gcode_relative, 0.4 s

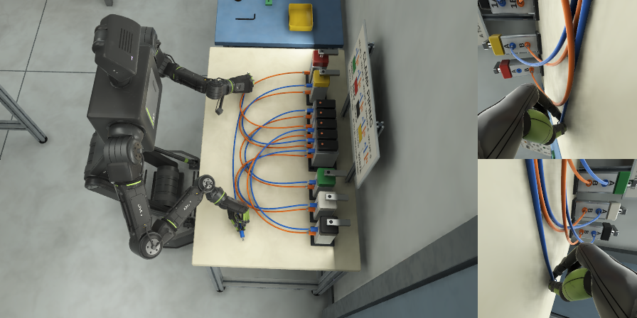R 410 -342 14, 18 -77 -62, 98 20 4, 0, tips 15 38 125, 18 56 127, 6 44 69, -10 40 61, -21 40 55. L 408 318 12, 10 78 -62, -99 11 -3, 0, tips 15 -36 124, 16 -55 126, 7 -43 70, -10 -40 62, -21 -39 56. Base. Camera 441 -787 1607, -3 42 -91, 100 4 -1

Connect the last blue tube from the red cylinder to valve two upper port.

T1 G91 G1 X-4.8 Y0.6 Z10.1 A-0.1 B-0.2 C-1.0 S0.0
T1 M100 (middle) 0.0 0.1 -4.3
T1 M100 (ring) 0.1 0.5 -3.1
T1 M100 (little) -0.5 1.0 -2.4
T2 G91 G1 X-4.5 Y-0.1 Z9.8 A0.0 B0.0 C0.3 S0.0
T2 M100 (middle) 0.0 -0.1 -3.3
T2 M100 (ring) 0.1 -0.8 -2.1
T2 M100 (little) -0.2 -0.5 -1.1
